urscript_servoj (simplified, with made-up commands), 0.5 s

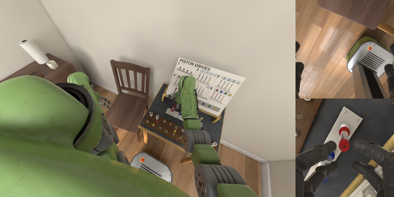R joints -25 29 13 61 133 130 126, 559 29 119, 0 0 -100, 84 54 0, 22, tips 18 -19 146, 18 19 146, -18 18 146, -18 -19 147. L joints 60 -34 83 63 58 -144 118, 259 504 185, 0 0 -100, 51 -86 0, 126, tips 18 74 147, 18 -74 147, -18 -74 147, -18 74 147. Torso joints 765. Base. Camera 95 35 831, 49 26 -84, 47 -88 0
right: servoj([-0.4413, 0.5118, 0.2273, 1.0630, 2.3287, 2.2603, 2.2002])
right: rq_move(211)
right: set_thumb([0.018, -0.019, 0.146])
right: set_index([0.018, 0.019, 0.146])
right: set_middle([-0.018, 0.018, 0.146])
right: set_ring([-0.018, -0.019, 0.147])
left: servoj([1.0487, -0.6002, 1.4496, 1.0921, 1.0041, -2.5203, 2.0549])
left: rq_move(0)
left: set_thumb([0.018, 0.074, 0.147])
left: set_index([0.018, -0.074, 0.147])
left: set_middle([-0.018, -0.074, 0.147])
left: set_ring([-0.018, 0.074, 0.147])
set_torso([0.765])
set_base([0.000, 0.000, 0.0000])

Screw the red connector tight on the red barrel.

right: servoj([-0.4654, 0.5486, 0.2828, 0.9178, 2.3803, 2.1750, 1.1362])
right: rq_move(210)
right: set_middle([-0.018, 0.018, 0.147])
left: servoj([1.0490, -0.6012, 1.4502, 1.0927, 1.0045, -2.5207, 2.0549])
